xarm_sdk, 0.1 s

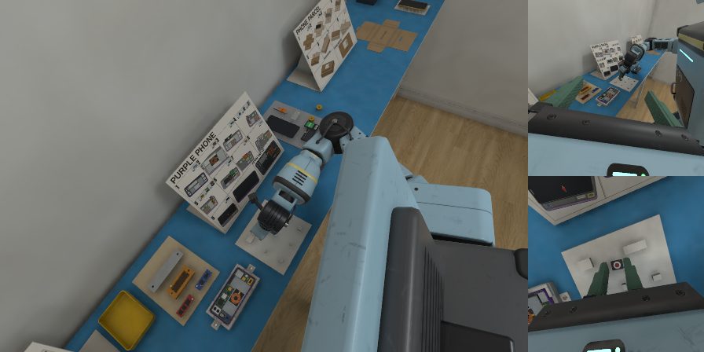R 449 -238 879, 28 -11 -95, -38 -93 0, 27. L 340 329 1188, 29 -94 -16, -95 -26 -16, 110. Base. Camera 272 21 1760, 23 -44 -87, -95 -30 -10
right.set_servo_cartesian([449.2, -237.9, 879.4, -180.0, -17.8, -22.0])
right.set_gripper_position(209)
left.set_servo_cartesian([340.4, 329.1, 1188.2, -135.7, -77.2, -118.0])
left.set_gripper_position(850)
base.move(0.0, 0.0, 0.0)

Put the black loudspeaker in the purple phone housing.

right.set_servo_cartesian([449.2, -237.9, 866.8, -180.0, -17.9, -22.0])
right.set_gripper_position(200)
left.set_servo_cartesian([340.5, 329.1, 1188.1, -135.7, -77.2, -118.0])
base.move(-0.2, -0.1, 0.0)
